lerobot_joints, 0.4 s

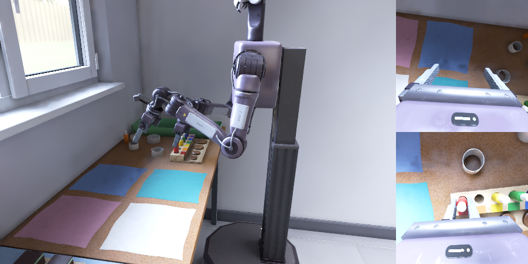R joints 10 12 -52 111 5 -97 50, 407 8 87, 31 -1 -95, -5 -100 -1, 25. L joints 5 5 -12 118 3 -93 9, 528 172 185, 50 -1 -87, 0 -100 1, 110. Torso joints 770. Base. Camera 109 1301 606, 14 -94 -33, -99 -15 1
{"right_j1.pos": 9.9, "right_j2.pos": 12.0, "right_j3.pos": -51.6, "right_j4.pos": 110.5, "right_j5.pos": 5.3, "right_j6.pos": -96.6, "right_j7.pos": 50.2, "right_grip.pos": 23, "left_j1.pos": 4.9, "left_j2.pos": 5.2, "left_j3.pos": -11.7, "left_j4.pos": 118.4, "left_j5.pos": 3.4, "left_j6.pos": -92.7, "left_j7.pos": 9.4, "left_grip.pos": 100, "t1.pos": 769.5, "forward.pos": 0.0, "left.pos": 0.0, "turn_left.pos": 0.0}

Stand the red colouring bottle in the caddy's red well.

{"right_j1.pos": 9.6, "right_j2.pos": 12.4, "right_j3.pos": -52.0, "right_j4.pos": 109.4, "right_j5.pos": 5.4, "right_j6.pos": -94.9, "right_j7.pos": 50.5, "right_grip.pos": 20, "left_j1.pos": 4.9, "left_j2.pos": 5.2, "left_j3.pos": -11.6, "left_j4.pos": 118.4, "left_j5.pos": 3.4, "left_j6.pos": -92.7, "left_j7.pos": 9.4, "left_grip.pos": 100, "t1.pos": 769.6, "forward.pos": 0.0, "left.pos": 0.0, "turn_left.pos": 0.0}
